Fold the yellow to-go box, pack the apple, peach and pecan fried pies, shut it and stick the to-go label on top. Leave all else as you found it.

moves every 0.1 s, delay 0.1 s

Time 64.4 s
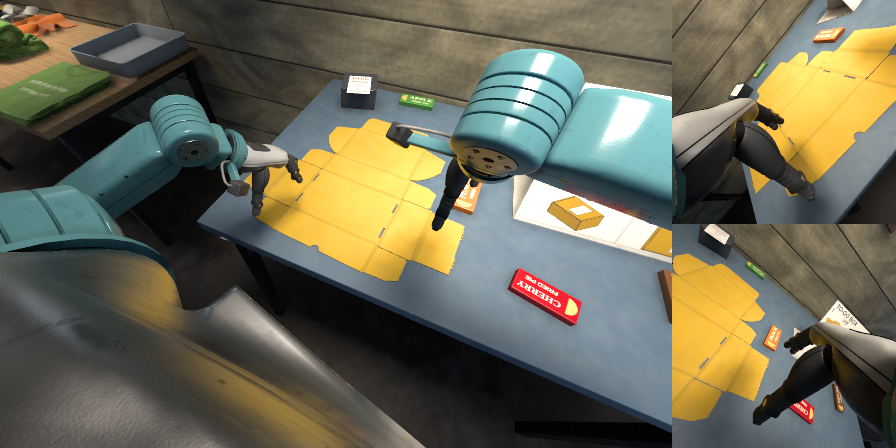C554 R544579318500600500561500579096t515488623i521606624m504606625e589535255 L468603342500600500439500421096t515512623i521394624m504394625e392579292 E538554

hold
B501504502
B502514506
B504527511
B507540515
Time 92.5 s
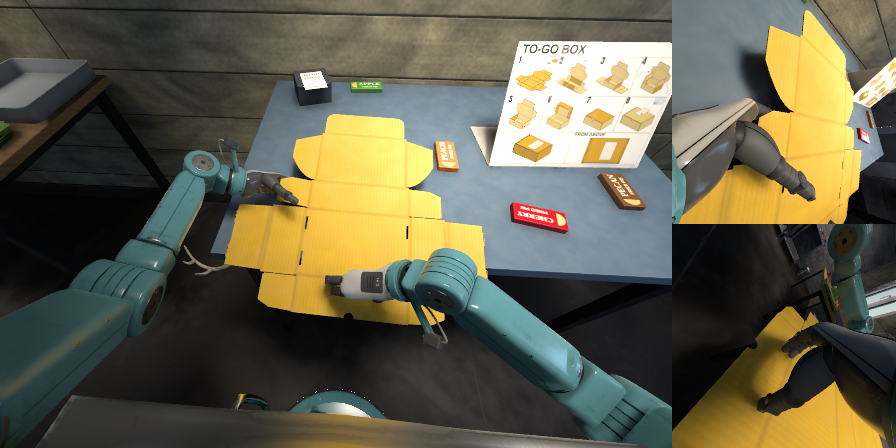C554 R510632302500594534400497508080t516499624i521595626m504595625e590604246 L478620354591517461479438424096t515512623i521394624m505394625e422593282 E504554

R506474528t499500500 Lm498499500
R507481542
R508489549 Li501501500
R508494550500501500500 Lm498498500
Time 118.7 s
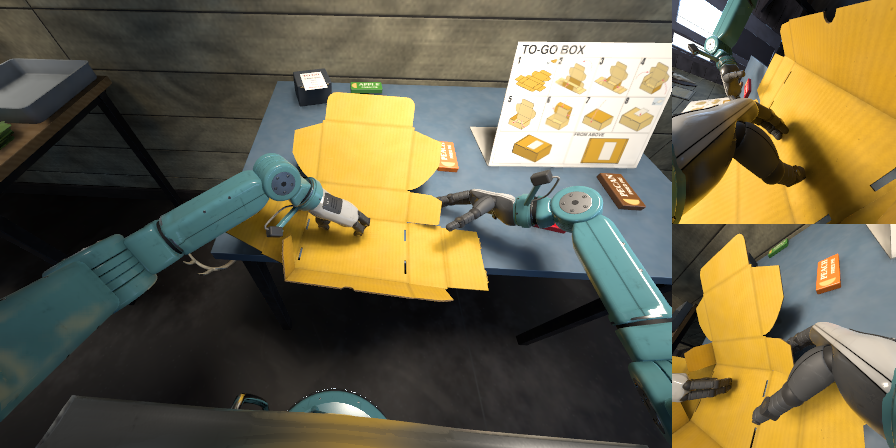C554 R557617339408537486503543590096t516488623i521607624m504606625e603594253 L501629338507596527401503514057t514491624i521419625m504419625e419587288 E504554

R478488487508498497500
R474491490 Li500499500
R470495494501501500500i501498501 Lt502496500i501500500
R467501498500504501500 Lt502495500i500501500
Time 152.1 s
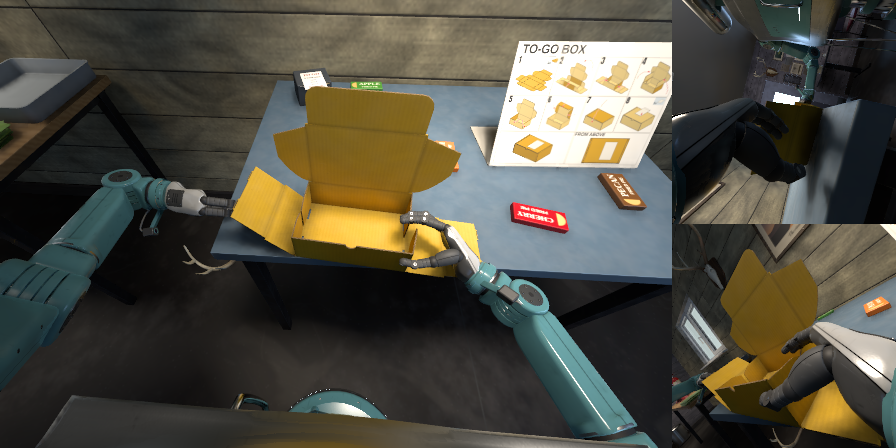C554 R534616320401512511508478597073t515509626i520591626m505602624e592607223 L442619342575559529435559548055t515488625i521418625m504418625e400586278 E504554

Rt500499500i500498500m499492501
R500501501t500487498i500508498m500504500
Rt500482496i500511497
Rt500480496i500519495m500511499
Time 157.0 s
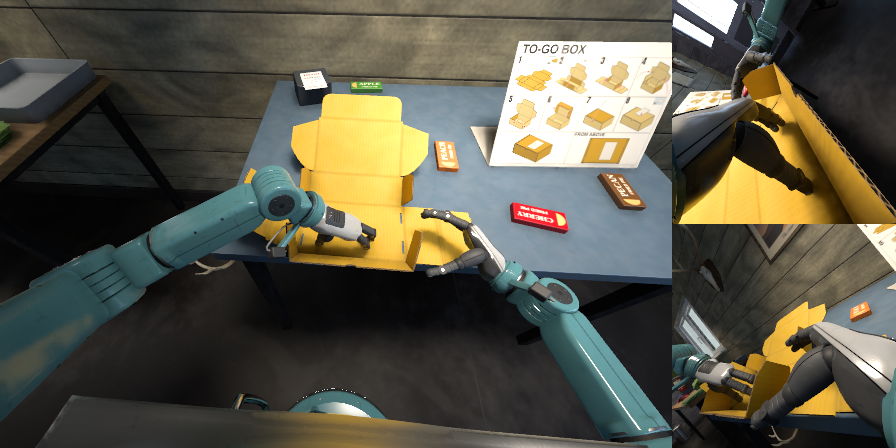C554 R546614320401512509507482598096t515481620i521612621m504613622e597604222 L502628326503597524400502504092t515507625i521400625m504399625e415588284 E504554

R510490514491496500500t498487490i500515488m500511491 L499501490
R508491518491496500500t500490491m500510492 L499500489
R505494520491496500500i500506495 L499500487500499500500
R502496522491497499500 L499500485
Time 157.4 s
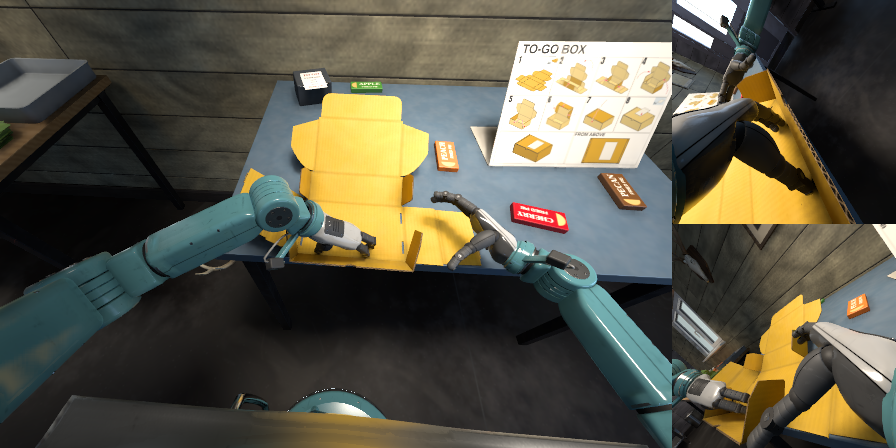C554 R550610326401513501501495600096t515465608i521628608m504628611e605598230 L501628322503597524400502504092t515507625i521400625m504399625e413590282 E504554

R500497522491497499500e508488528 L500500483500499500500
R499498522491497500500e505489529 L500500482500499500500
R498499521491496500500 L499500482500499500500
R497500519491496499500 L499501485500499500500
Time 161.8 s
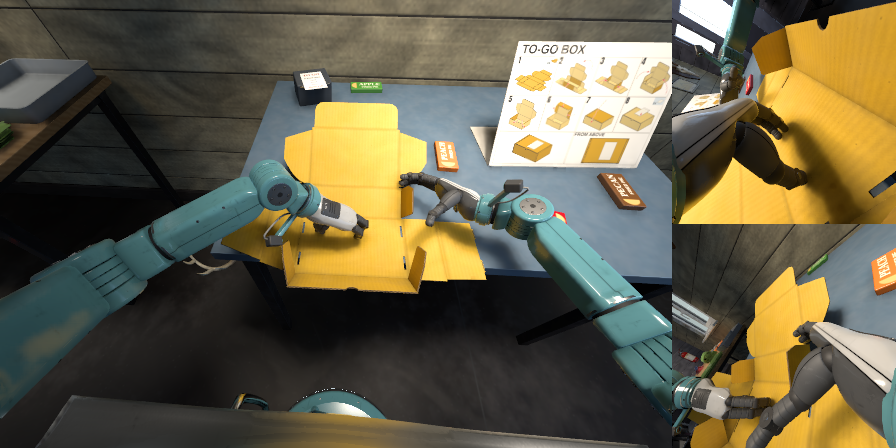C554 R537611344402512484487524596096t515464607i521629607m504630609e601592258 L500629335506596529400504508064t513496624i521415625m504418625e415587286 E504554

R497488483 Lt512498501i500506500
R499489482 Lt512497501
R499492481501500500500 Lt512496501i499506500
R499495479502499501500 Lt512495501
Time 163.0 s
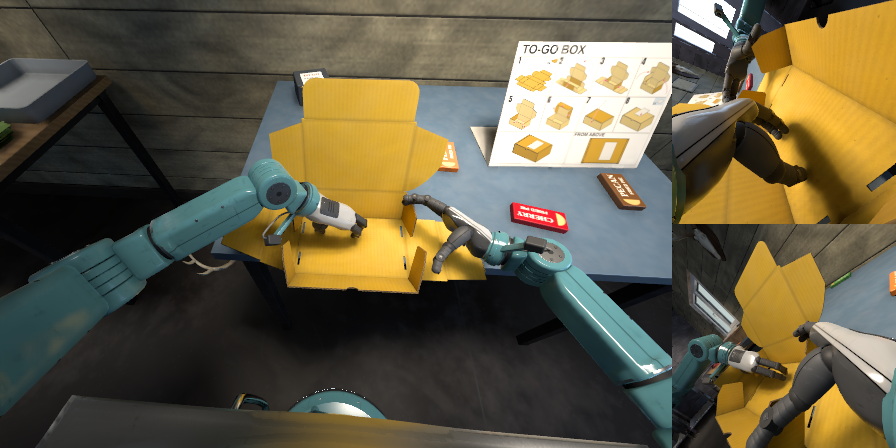C554 R536610321402513483482498598096t515464607i521629607m505630608e605597238 L500628336505596529400503508059t515492624i521419625m504418625e415587286 E504554

R498517489517501499500m497498502 Lt512489500
R497517493518503497500 L499514497t512489500
R497516497517504496500 Lt512488500
R496515500516506496500
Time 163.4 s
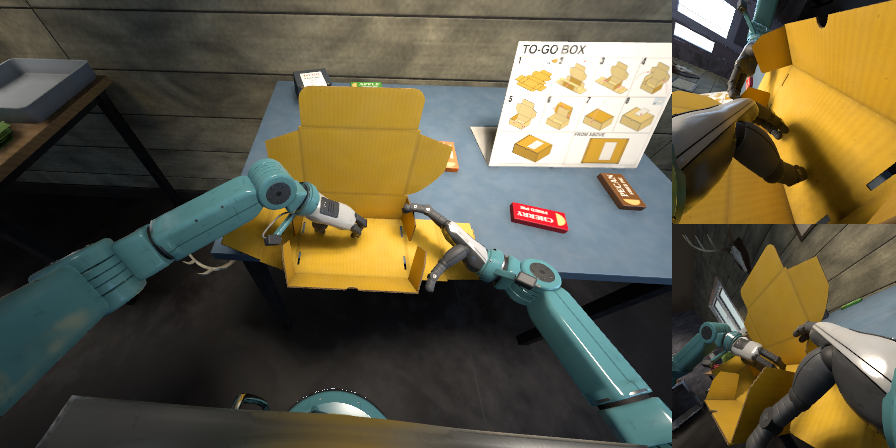C554 R536616317402519489484473595096t515464607i521629607m504630609e598603232 L500628336505596529400503508058t515492624i521418625m504418625e415587286 E504554

R494511501512509497500 Lt512487500i501502500
R491506501506512498500t500501500
R493502501501511500500t500506506i500495505m500493506 Lt512486499
R497500502498505501500t500512510i500489510m501488510 Lt512486499
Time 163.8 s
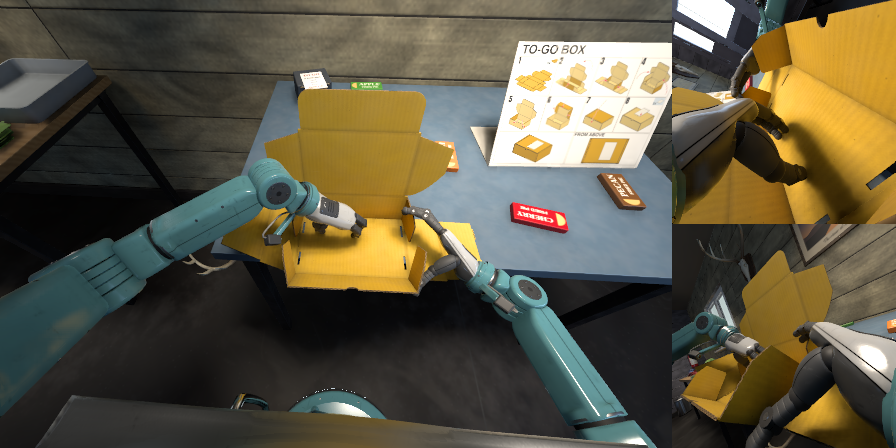C554 R533620318403524506496459591096t515464607i521629608m503630609e590607226 L499628336505596529400503508058t515491625i521418625m504418625e415587286 E504554

R499499504496501502500t500506506i500488510m500487510 Lt512485499i500503500
R498498505496500503500t500498497i500486509m499485509
R498498505495500503500t501496495i500485508m498485508
R499498505494500504500i500488506m498486507 Lt512484499
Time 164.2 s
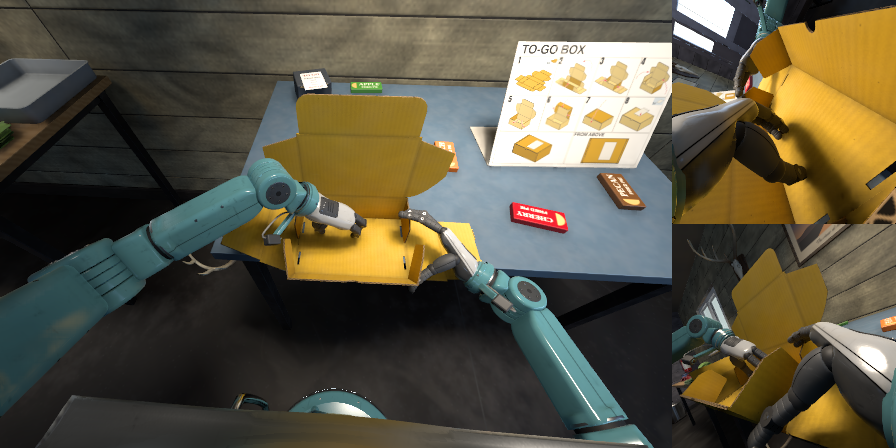C554 R533619319403522507498462592096t513466609i521614619m506618619e590608225 L499628336505596529400502508058t515491625i521417625m504418625e415587286 E504554

R500498506494500504500t502506504i500498500m498499499
R500498506494500504500
R500498507494499503500t502509507i500502499m497501498e507496507 L500514497t512483498
R499498507493499503500e508496507
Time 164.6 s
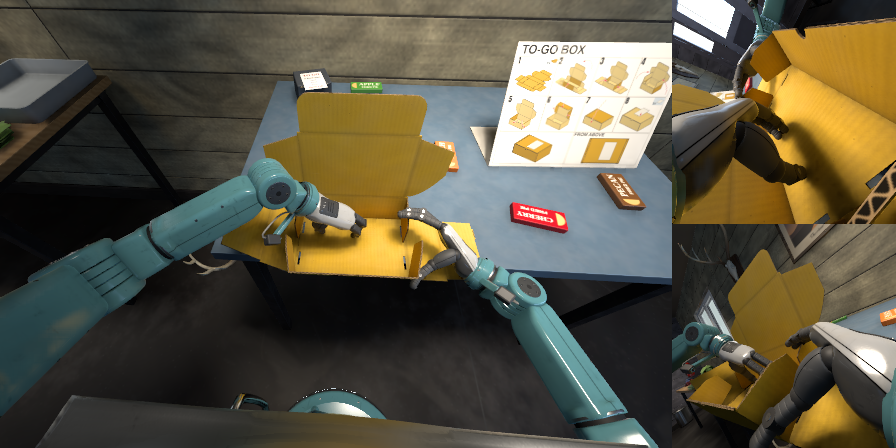C554 R533617321402518505499467594096t512467609i521609621m507615620e590607227 L499628336505596529400502508058t515491624i521417625m504418625e415587286 E504554

R500498507493500504500e506497506
R499498507493500504500e504498505 Lt512483498
R499498507493500504500
R499499506493500503500 Li500504501
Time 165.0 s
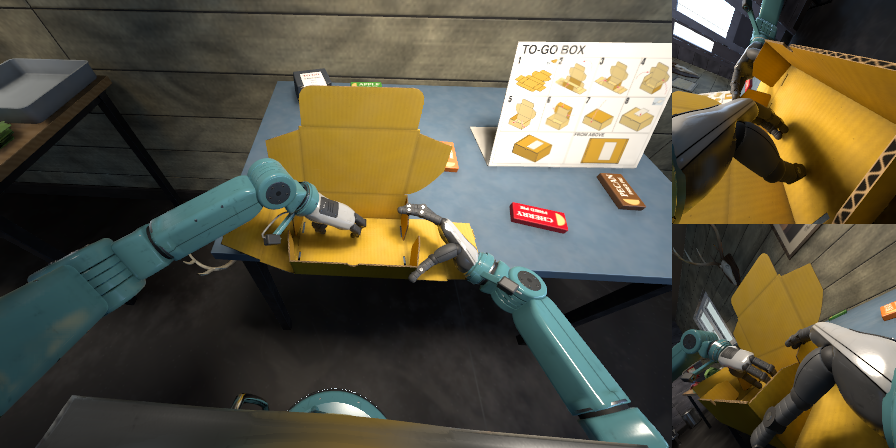C554 R533615323401514503498472596096t511469611i521608622m508614620e593606229 L499629336505596529400502508056t516489624i521417625m504418625e415587286 E504554

R500500505494500502500 Lt511484499
hold
Lt510487499
Li500503499
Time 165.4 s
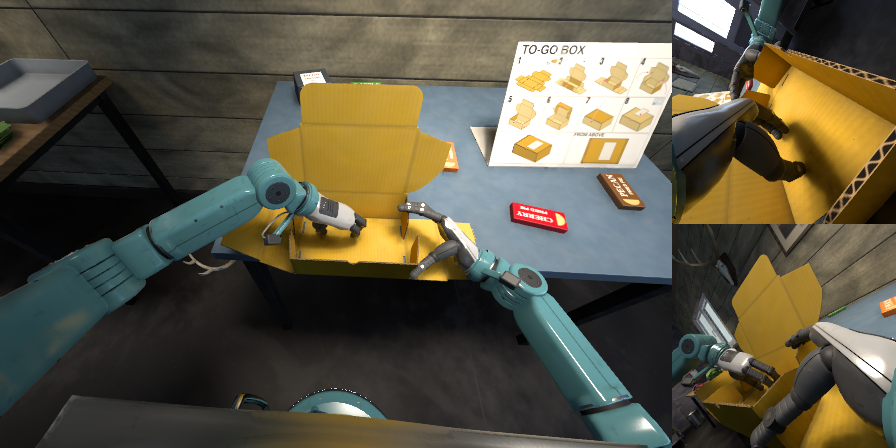C554 R534615323401513502498476597096t512469611i521608622m508614620e593606231 L499628336505596529400503508053t517486624i521418626m504418625e415587286 E504554

Lt509488499
Lt509489499
Rt503504503m497499501 Lt509490499i501501500
R500502504i500502499m497500500 L501514497498500498500
R501502504t503501501i500505498m496501500 Lt509491500i501500500
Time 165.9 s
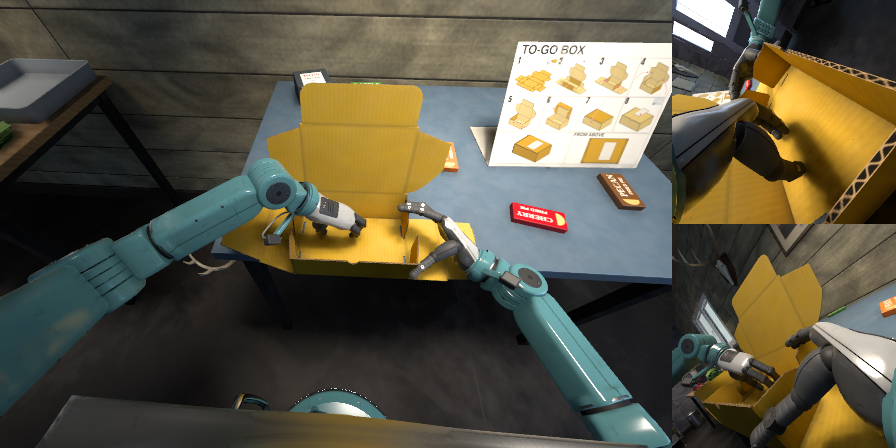C554 R534615323401513502499476597096t512470612i521608622m509614620e593606231 L499628336504596529400502508051t516486624i521420625m504418625e415587287 E504554

Rt503497498i500498502m495496503 Lt508492500i501499500
R501502503
Rm495494503 Lt508493500i500498500
Rm496493503
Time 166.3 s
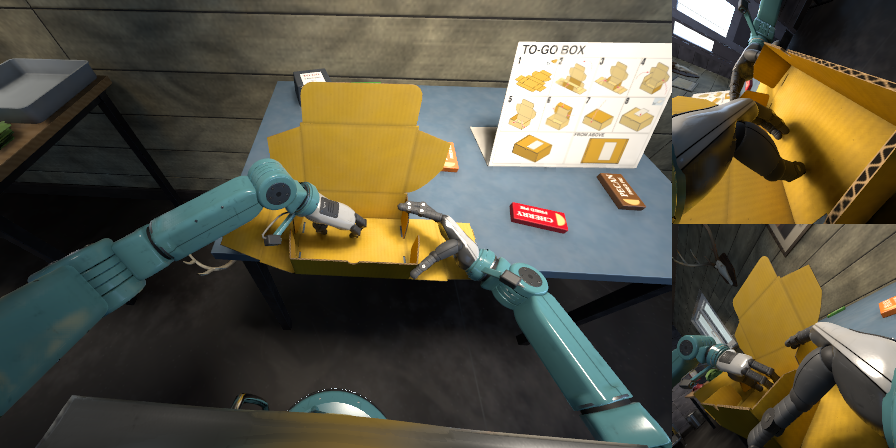C554 R534614324401513502499476597096t514468611i521608623m509614622e594606231 L499628336504596529400502507051t516486624i522420625m504418625e415587286 E504554

Rt501506504i500495502m496496501 Lt508494500i500497500
L500514498t508494500
Rt501507504i500496501 Li500497500
Lt508495500
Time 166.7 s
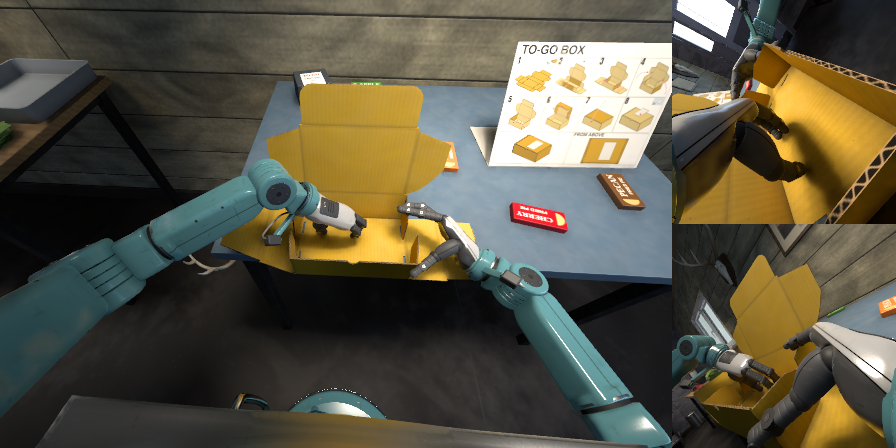C554 R534614324401513502499476597096t515471613i521603625m508611623e594606231 L499628336504596529400502507053t516486624i521418625m504418625e415587286 E504554

hold
Rt500502501 Lt508496500
Rt500503502i500495502m496495502
Rt500507504m496493503 Lt507497500
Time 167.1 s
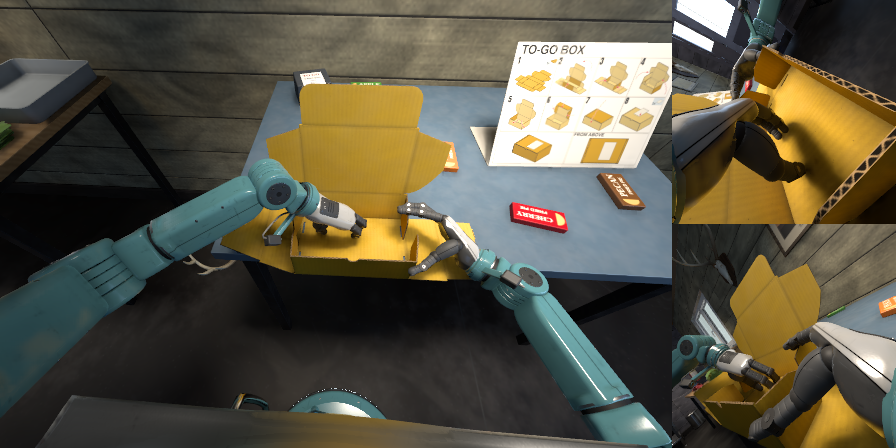C554 R534614324401513502499476597096t515475615i521602625m508611623e594605231 L499628336504596529400502507054t516487624i521417625m504418625e415587286 E504554

Rt501508504i500494502
Rt501509504i500495501m496494502
Rt501509503i500495500m496494501 Lt507497501i500500501
Rt501509503i500496500m496494501
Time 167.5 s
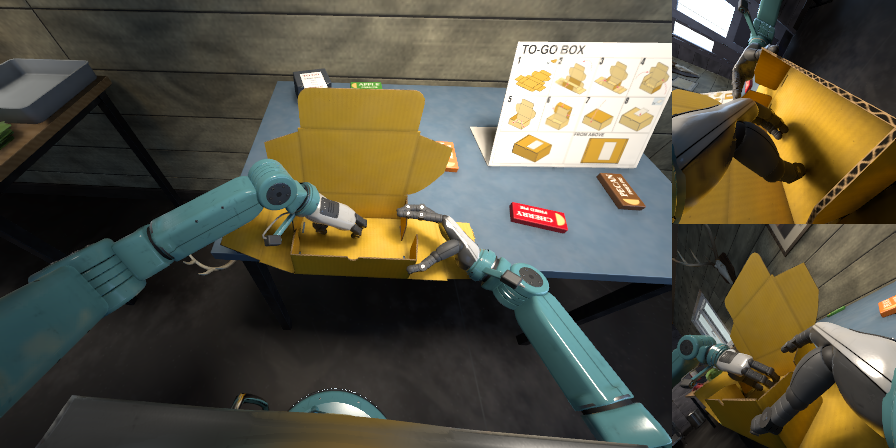C554 R534615323401513502498476597096t514480618i521594627m508606625e594605231 L499629336505596529400502507054t515487624i521417625m504418625e415587286 E504554

Rt501511504i500496500m496494501 Lt507497501
Rt501511504i500496500m496493501 Lt508498500
Rt500512503i500494499m497493500 Lt508498500
R499502504498501501500t500514503i500494499m497492500
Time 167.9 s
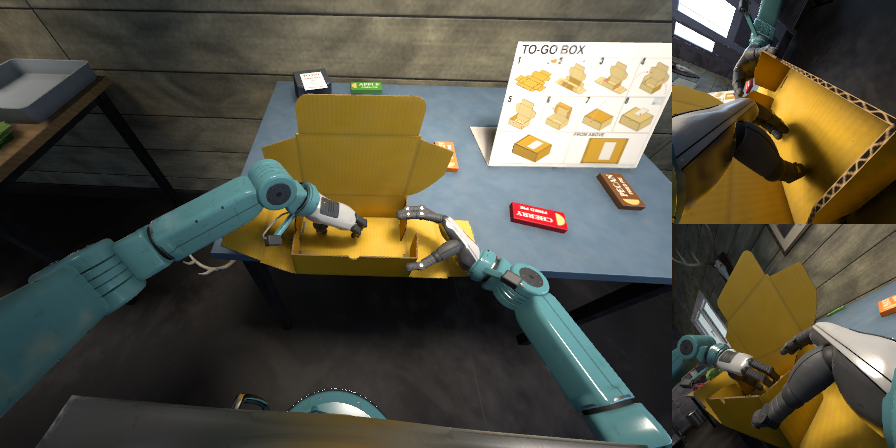C554 R534615323401513501498477597095t515485621i521588627m507601626e594605231 L500628336505596529400503507055t515488624i521418626m504418625e415587286 E504554

Rt500509502i500498499m498494500 Li501500499
Rt500504501i500502500m498497500
R498501503t500503501i500506500m498499501
R498502502t500499500i500514499m498504500
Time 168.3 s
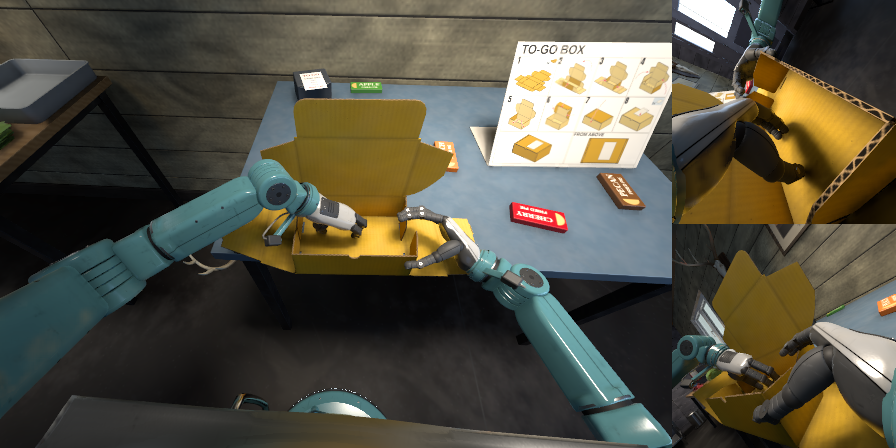C554 R534615323401512501499477597089t516489622i521586626m507599625e594605231 L500629336505596529400503507055t514488624i521418625m504418625e415587286 E504554

R498503501t500497500i500520497m498509499
R498504500t499497499i500518496m498508498 Lt509498500
R499504499t499498499m497507498
R500504499 Lt510499501
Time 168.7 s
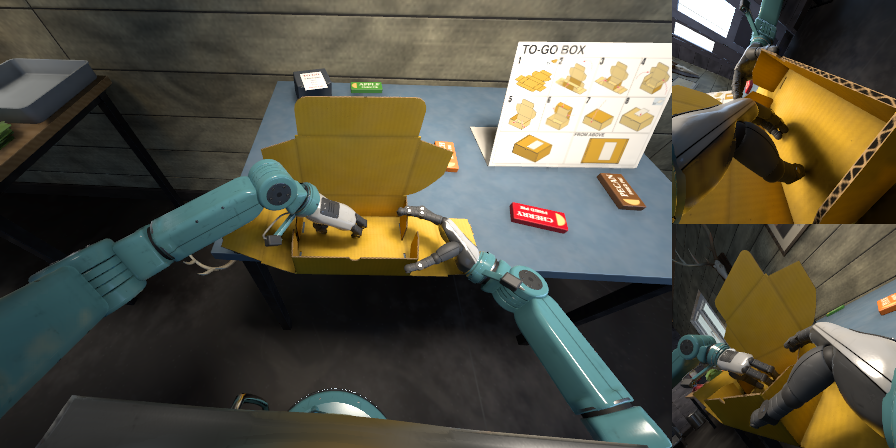C554 R534615323401512502499477597096t517484621i521607623m507609624e593606230 L500629336505596529400503508055t514488624i521417625m504418625e415587286 E504554

R500504500m496502500
Rt498500500m495501500 Li500500501
Rt498504501i500497501m496498500
Rt499509503i500494502m497495501
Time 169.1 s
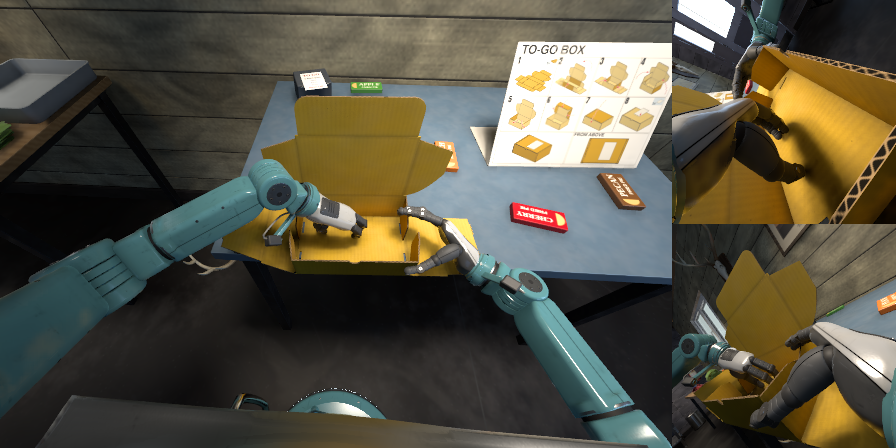C554 R534615322401512502499477597096t516483621i521609622m507613623e593606229 L500629336505596529400503508055t514488625i521418625m504418625e415587286 E504554

Rt499512503i500492502m497494501 Lt511499500
Rt499512503i500494502m497494501
Rt499507502i500498501m497496501 Li500499500
Rt499506502i500498501m497495502
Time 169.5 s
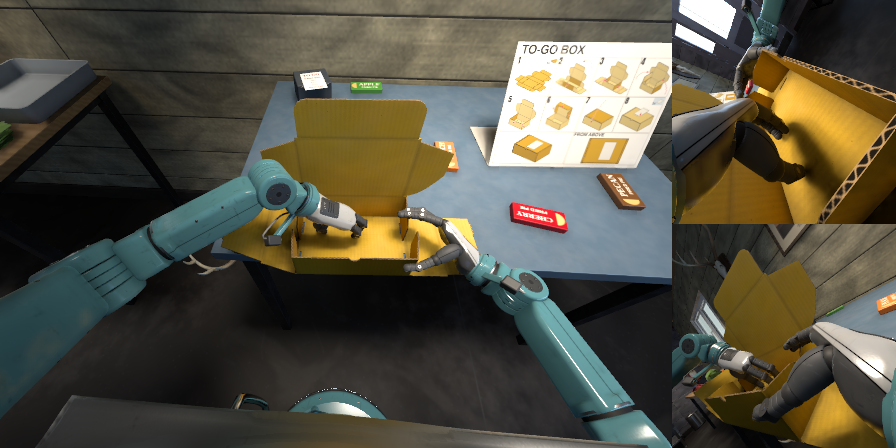C554 R534615322401512502499477597096t516491623i521601625m507609623e593606229 L500628335506596529400503508055t514489624i521418626m504418625e415587286 E504554

Rt499503502i500500501m497497502 Li500499499
Rt499501501i500501500 L498508498
Rt499501500i500503499m497498501 L498499498t512499500
Rt499501500 L502483498
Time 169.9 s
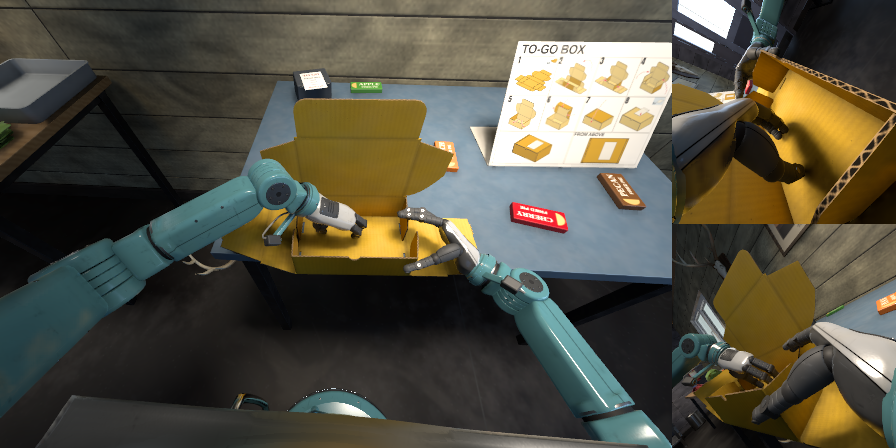C554 R534615322401512502499476597096t516488623i521601625m507608624e593606228 L499628335505596528400503508055t515488624i521418625m504418625e415587286 E504554

Rt499501500i500503499m497499500 L506465498
L507453498501501495500t494500500i500500501
Rt499501500 L504452498503503491500t490501500
Rt499501500 L489458500504504489500
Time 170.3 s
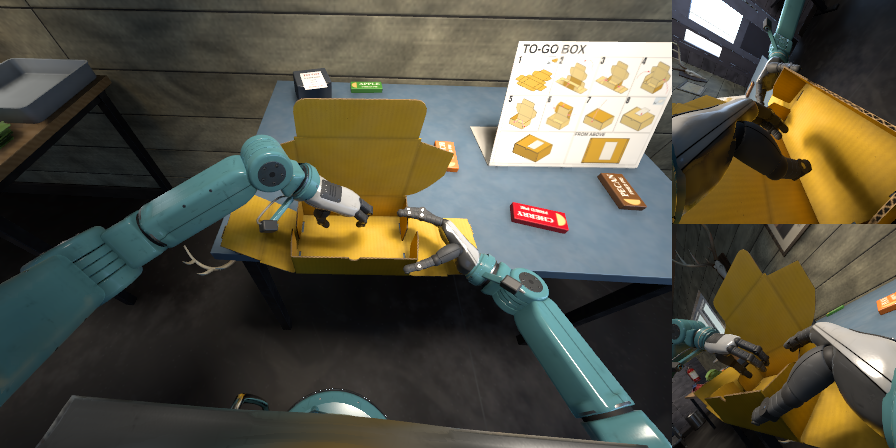C554 R534615322401512502499477597096t516487622i521605624m507609624e593606228 L502613334510595529401508509055t522488624i521417625m504418625e414583289 E504554

L471466502504505488500t495501500
Rt499500500 L458474503504505488500
L454478504504505488500
Ri500501500 L452481504504505488500
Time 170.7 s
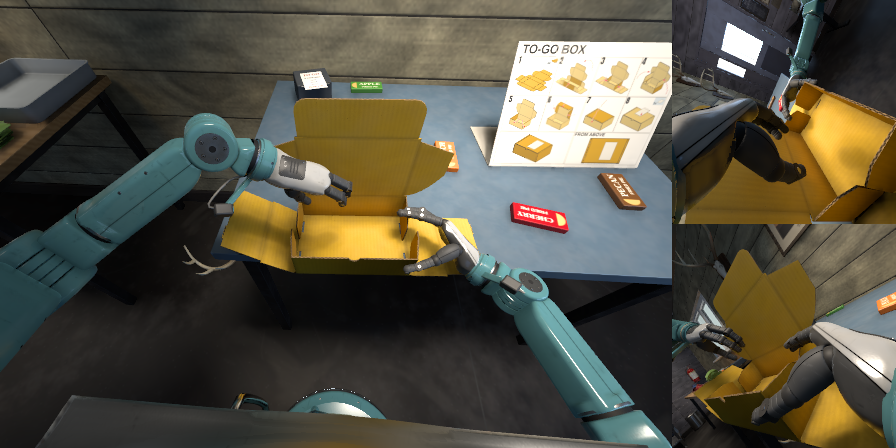C554 R534615322401512502499477597096t516486622i521605624m507609624e593606228 L490599334528590534404524517056t515489624i521417626m504418625e402580284 E504554

L451482504504505488500
L450489503504505488500
L449499501504505488500
L447508499504504488500
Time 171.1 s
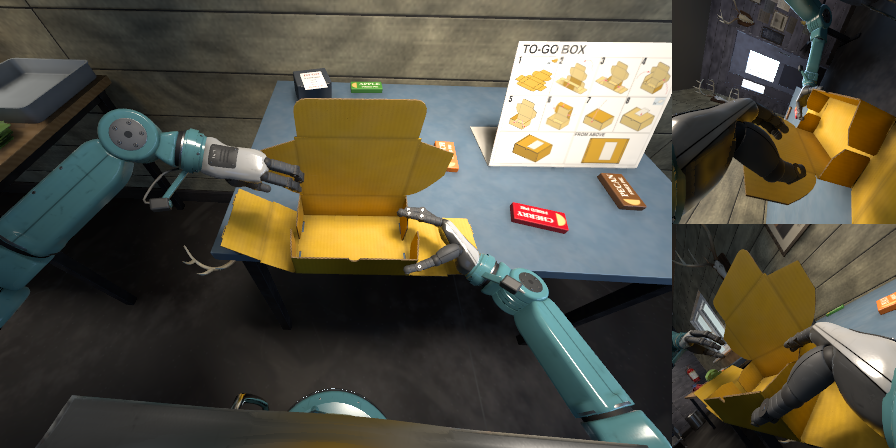C554 R534615322401512502499477597096t516486622i521606624m507609624e593606228 L469591335546581537411539526056t515489624i521417626m504418625e388578273 E504554

L447513498504504488500
L448516498504505488500
L448518499504505488500
L453526499503505489500
